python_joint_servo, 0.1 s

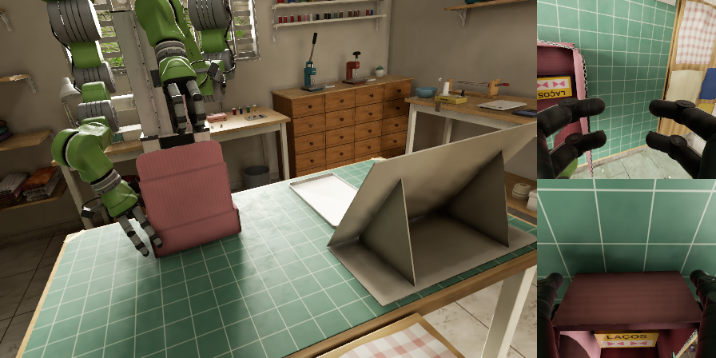R joints -5 -7 49 53 161 118 -41, 493 -76 42, -5 34 -94, -99 -14 0, 126, tips 19 -74 147, 18 74 146, -18 78 144, -18 -76 145. L joints -20 -1 64 70 111 143 -34, 571 77 295, 42 7 -91, 90 13 42, 40, tips 18 28 130, 18 -28 131, -18 -27 131, -18 28 131. Torso joints 829. Base. Camera 1206 88 453, -89 19 -41, 25 96 -9
right.servo_j([-0.082, -0.123, 0.857, 0.924, 2.805, 2.058, -0.714])
right.gripper.move(0.126)
right.move_thumb(0.019, -0.074, 0.147)
right.move_index(0.018, 0.074, 0.146)
right.move_middle(-0.018, 0.078, 0.144)
right.move_ring(-0.018, -0.076, 0.145)
left.servo_j([-0.344, -0.025, 1.120, 1.224, 1.946, 2.488, -0.600])
left.gripper.move(0.040)
left.move_thumb(0.018, 0.028, 0.130)
left.move_index(0.018, -0.028, 0.131)
left.move_middle(-0.018, -0.027, 0.131)
left.move_ring(-0.018, 0.028, 0.131)
torso.move(0.829)
base.move(0.000, 0.000, 0.000)

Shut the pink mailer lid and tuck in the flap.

right.servo_j([-0.090, -0.132, 0.840, 0.932, 2.815, 2.019, -0.703])
right.move_middle(-0.018, 0.036, 0.154)
right.move_ring(-0.018, -0.037, 0.154)
left.servo_j([-0.224, -0.077, 1.270, 1.111, 1.916, 2.641, -0.793])
left.move_thumb(0.018, 0.027, 0.131)
left.move_middle(-0.018, -0.028, 0.131)
left.move_ring(-0.018, 0.027, 0.131)
